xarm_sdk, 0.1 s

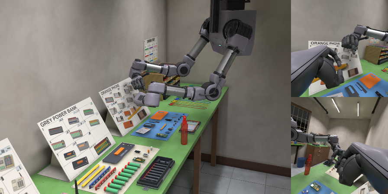R 524 -9 238, -30 64 -71, 29 77 57, 0, tips 21 44 80, 20 46 124, 5 43 74, -11 40 66, -27 37 60. L 533 87 199, -27 -72 -64, -72 59 -36, 1, tips 16 -34 108, 22 -54 109, 5 -45 63, -12 -43 55, -28 -41 51. Base. Camera 731 1773 758, -11 -95 -30, -99 12 -2
right.set_servo_cartesian([524.3, -8.9, 237.9, 141.1, -24.4, 177.8])
right.set_gripper_position(0)
right.move_thumb(20.8, 44.0, 80.2)
right.move_index(20.3, 45.5, 124.0)
right.move_middle(5.0, 43.4, 74.2)
right.move_ring(-11.3, 40.0, 66.3)
right.move_little(-27.0, 37.4, 59.7)
left.set_servo_cartesian([533.0, 86.5, 199.3, -150.7, -42.8, -150.4])
left.set_gripper_position(5)
left.move_thumb(15.7, -34.1, 108.2)
left.move_index(21.5, -54.5, 109.2)
left.move_middle(5.0, -44.8, 62.7)
left.move_ring(-11.8, -43.3, 55.5)
left.move_little(-27.8, -40.6, 51.0)
base.move(0.0, 0.0, 0.0)

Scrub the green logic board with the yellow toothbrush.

right.set_servo_cartesian([524.2, -8.9, 237.9, 141.1, -24.5, 177.9])
right.move_thumb(20.8, 44.2, 80.0)
right.move_index(20.2, 46.9, 124.4)
right.move_middle(5.0, 43.4, 74.1)
right.move_ring(-11.1, 39.9, 66.8)
left.set_servo_cartesian([526.8, 91.1, 183.5, -152.8, -36.6, -156.1])
left.set_gripper_position(0)
left.move_thumb(19.0, -47.2, 102.1)
left.move_index(20.5, -42.4, 100.5)
left.move_middle(5.0, -44.1, 63.2)
left.move_ring(-11.6, -42.7, 55.8)
left.move_little(-27.6, -40.7, 51.0)
base.move(-0.1, 0.1, 0.0)
